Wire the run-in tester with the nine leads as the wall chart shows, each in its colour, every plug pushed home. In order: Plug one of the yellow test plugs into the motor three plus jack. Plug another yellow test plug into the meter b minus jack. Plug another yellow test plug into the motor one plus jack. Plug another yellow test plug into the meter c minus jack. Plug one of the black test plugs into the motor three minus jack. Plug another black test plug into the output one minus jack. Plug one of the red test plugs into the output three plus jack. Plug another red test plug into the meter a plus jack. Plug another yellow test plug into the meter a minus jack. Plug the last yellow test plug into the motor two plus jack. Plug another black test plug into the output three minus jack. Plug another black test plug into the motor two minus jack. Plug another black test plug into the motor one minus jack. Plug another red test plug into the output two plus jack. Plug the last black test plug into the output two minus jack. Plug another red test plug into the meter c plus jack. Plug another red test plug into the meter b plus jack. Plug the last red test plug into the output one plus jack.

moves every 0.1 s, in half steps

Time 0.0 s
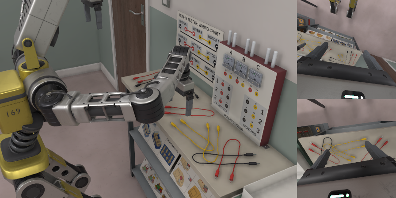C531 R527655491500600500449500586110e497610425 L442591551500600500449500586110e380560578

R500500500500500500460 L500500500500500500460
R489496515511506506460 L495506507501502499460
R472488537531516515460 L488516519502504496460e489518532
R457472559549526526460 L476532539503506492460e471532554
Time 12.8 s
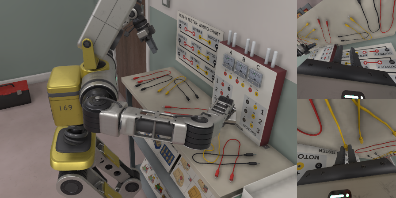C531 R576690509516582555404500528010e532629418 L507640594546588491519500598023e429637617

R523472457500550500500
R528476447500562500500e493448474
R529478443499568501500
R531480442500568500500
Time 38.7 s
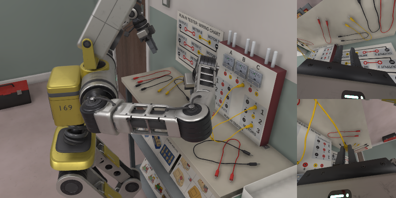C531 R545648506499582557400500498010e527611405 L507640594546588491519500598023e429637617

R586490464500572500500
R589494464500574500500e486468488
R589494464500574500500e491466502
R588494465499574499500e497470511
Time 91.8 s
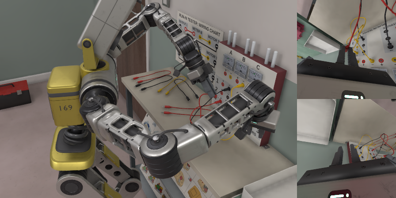C531 R580642432524588540414500551023e505613377 L561644497552582475543500590010e503587576

L517498610500426500500
L518504608501426501500e480480511
L517506607501428501500e486484505
L520506598500434500500e491492505
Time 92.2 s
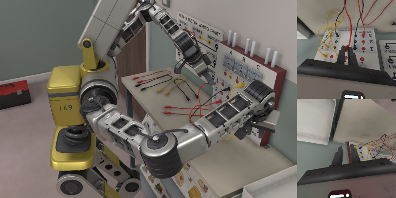C531 R580642432524588540414500551023e505613377 L564644521557582506488500599010e499583579

L525506589500444500500e497498503
L533504565501464501500
L539500543501482501500
L540500528500492500500
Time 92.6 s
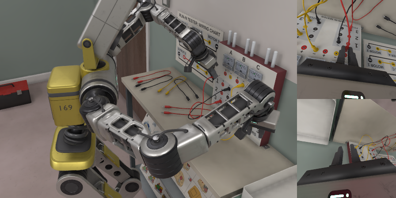C531 R580642432524588540414500551023e505613377 L571645536552582523460500592010e499584580

L536500518
L531500513
L522500509
L514500506
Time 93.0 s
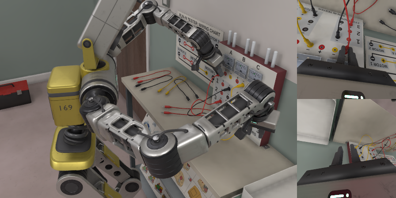C531 R580642432524588540414501551023e505613377 L577645540552582523459500591010e501587579

L511500503
hold
hold
hold
L514500506502500496500
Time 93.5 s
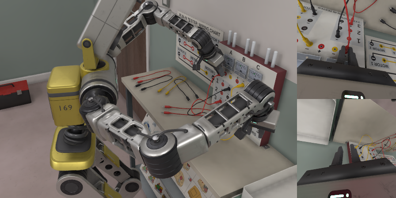C531 R580642432524588540414501551023e505613377 L578645540552582523459500591010e501587579

L521498511503500494500
L526498514503500494500
L528498515502500493500
L524498514
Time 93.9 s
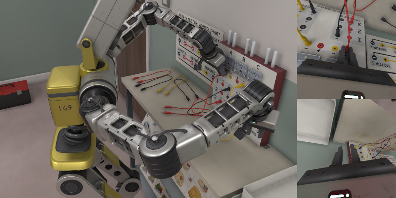C531 R580642432525588540414501551023e505613377 L579645541552582524459500591010e502588579

hold
hold
L521498511502500493513
L518498511e497494497
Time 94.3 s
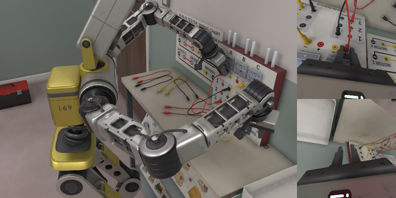C531 R580642432524588540414501551023e505613377 L580644541553581524459500591022e502588579

L507504505501500499500
L499504499500500500500
L489500494499500501500
L478492488
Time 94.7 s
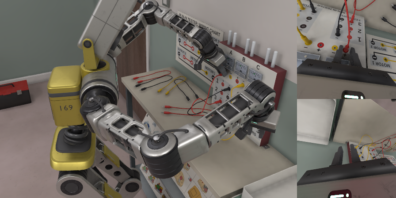C531 R580642432524588540414500551023e505613377 L579644540552582523459500591023e501587579

L465484483
L455482481501502501500
L443482485501508501500
L431486493500520500500e460482539
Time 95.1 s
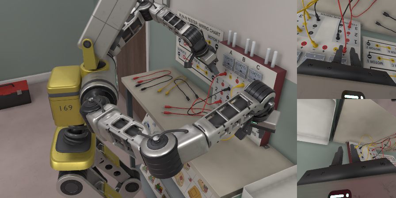C531 R580642432524588540414500551023e505613377 L568641537553582521464499593023e497583581

L422494510499538501500e439498573
L417502528499554501500e421522600
L418508541499564501500
L420512546500570500500
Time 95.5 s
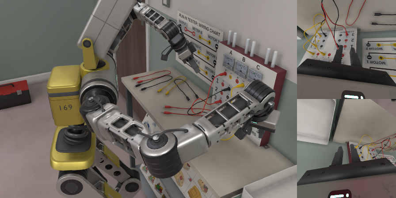C531 R580642432524588540414500551023e505612377 L550641543557582497505500600023e480588601

L432524550500572500500
L444538554500572500500
L455548558501570501500
L462550559501566501500
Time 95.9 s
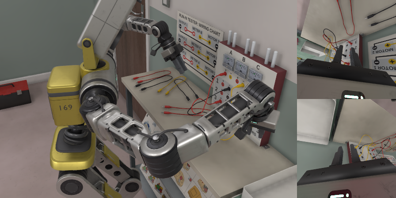C531 R580642432524588540414500551023e505612377 L538649555548582468555500583023e458609617

L466552561500566500500
L465554562500568500500
L464556564501570499500
L462556562501572499500
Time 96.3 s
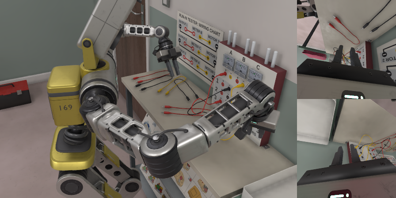C531 R580642432524588540414500551023e505612377 L529662569526582448589500545023e447620620

L461556564503572500500
L462556565503572500500
L464558564500574500500
L464558564500572500500
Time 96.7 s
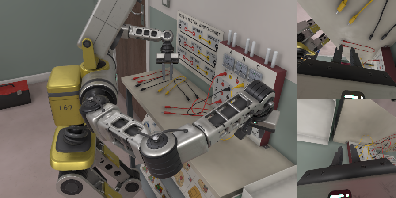C531 R580642432524588540414500551023e505612377 L521674583494581442600500491023e451620620

L462556562501570499500
L464552558501568499500
L473542547501554499500e537496493
L482528533501536499500e523496495
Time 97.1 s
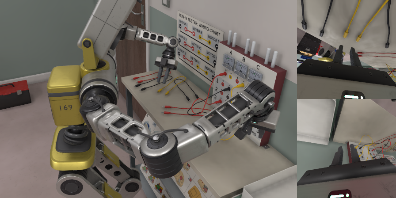C531 R580642432524588540414500551023e505612377 L514684594471582450586500449023e460620619

L489512518501520499500e511498498
Le504496499
L501502501
hold
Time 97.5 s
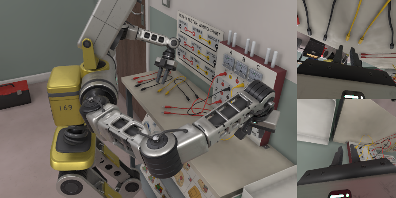C531 R580642432524588540414500551023e505613377 L513685596468582452583500444023e461619618

hold
L500510500
L500520500
L499532501500502500500
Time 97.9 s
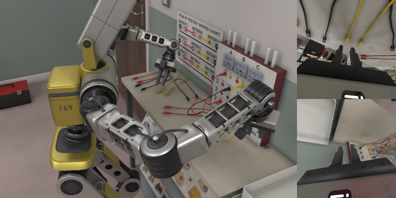C531 R580642432524588540414500551023e505613377 L513689596468582452583500444023e462620618

L499538501e508518500
L499536501
L499528501
L500520500
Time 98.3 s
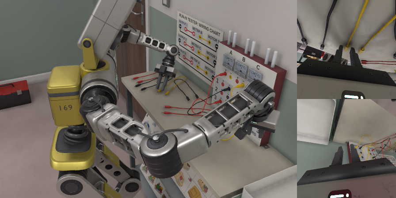C531 R580642432524588540414500551023e505613377 L512696596468582453582500443023e464623618

L501514499
hold
L500504500
L500504500500500500477
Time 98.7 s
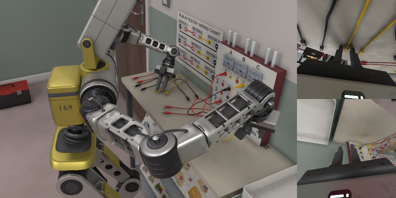C531 R580642432524588540414500551023e505613377 L512697596468582453582500443023e464623618

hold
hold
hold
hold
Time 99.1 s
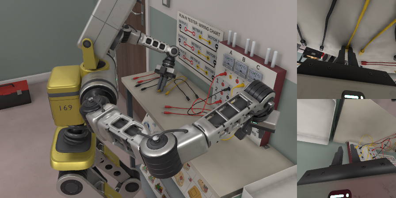C531 R580642432524588540414500551023e505613377 L513697596467582452582500443010e464623618

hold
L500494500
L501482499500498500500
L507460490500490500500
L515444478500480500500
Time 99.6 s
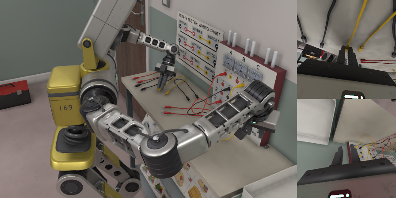C531 R580642432524588540414500551023e505613377 L513692595469582452584500446011e463622618

L530432462500460500500
L542428445500442500500
L549424435499432501500
L554424431499428501500
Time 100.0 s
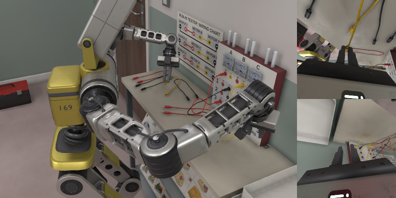C531 R580642432524588540414500551023e505613377 L522677584490582444599500483010e456621619

L555424430500426500500
L555424430500426500500
L554424431497426500500e500480497
L554424431497426500500e514468495
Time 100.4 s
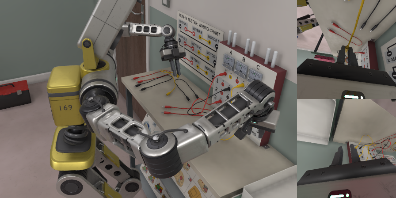C531 R580642432524588540414500551023e505613377 L534660569522582447592500538010e453618619

L554424431500428500500
L552426433500428500500
L552428433497428500500
L551430434497430500500
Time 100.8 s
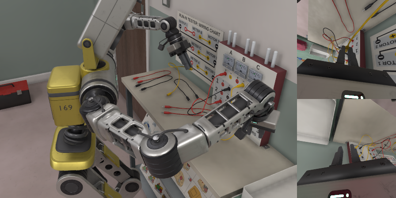C531 R580642432524588540414501551023e505613377 L546643554546582467559500581010e464607616

L552444433499428501500e580408439
L555464433500426500500
L556498431499424499500
L554528431499426499500
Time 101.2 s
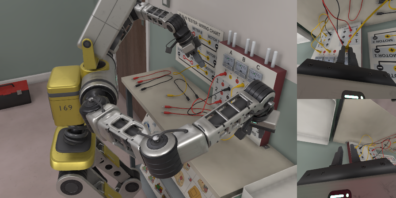C531 R580642432524588540414501551023e505613377 L558636539557582496507500600010e484588599

L553544437499432499500e592462379
L552544447499438499500e580482380
L551534469499456501500
L550520492499474501500
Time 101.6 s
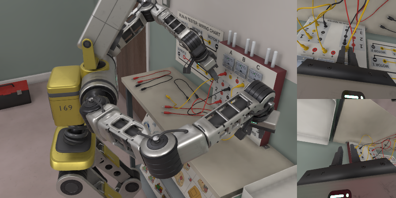C531 R580642432524588540414500551023e505613377 L570644528553582521464499593010e501583575

L546510509
L539504516
L531500515500500500500
L524500511
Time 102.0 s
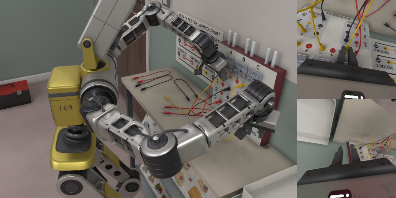C531 R580642432524588540414501551023e505613377 L579645531552582523459500591010e505587572

L515500505
L511500503
hold
L507500502
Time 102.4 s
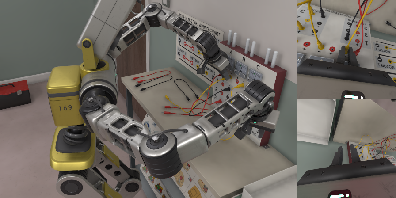C531 R580642432524588540414501551023e505613377 L581645532552582524459500591010e506588572

hold
hold
L513500505500500497500
L521500511502500493500
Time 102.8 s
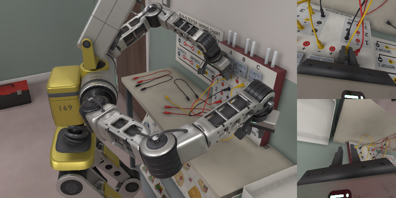C531 R580642432524588540414501551023e505613377 L582645532552582524458500591010e506588571

L524498514
L528498515502500493500
Le500496497
L521498514
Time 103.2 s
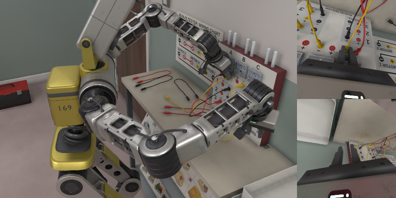C531 R580642432525588540414501551023e505613377 L583645532552582524459500591011e506588571

hold
hold
L519498512502500493513
L515498511503500494500
